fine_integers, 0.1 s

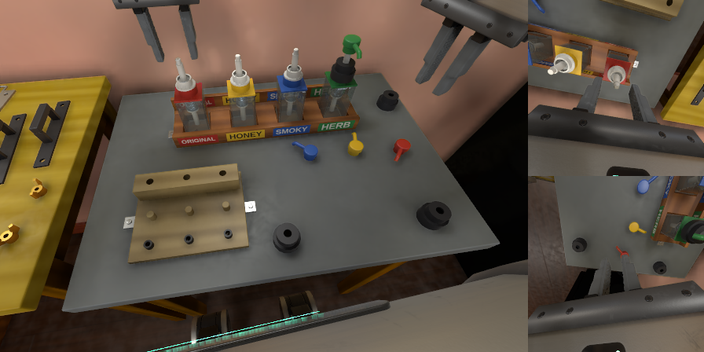R 350 -300 1012, 0 0 -100, 95 30 0, 19. L 527 51 993, 0 0 -100, 6 100 0, 45. Base. Head -11 56. Camera 109 -14 1210, 55 -11 -83, -20 -98 0
34961,-29960,101195,18517,25352,17,1914,52712,5106,99297,-900,-31393,62,4503,0,0,0,-1991,9790

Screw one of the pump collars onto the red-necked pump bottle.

34990,-29931,101200,18518,25352,16,1914,50455,4030,100897,-903,-31393,61,4503,-26,-1,3,-1989,9789
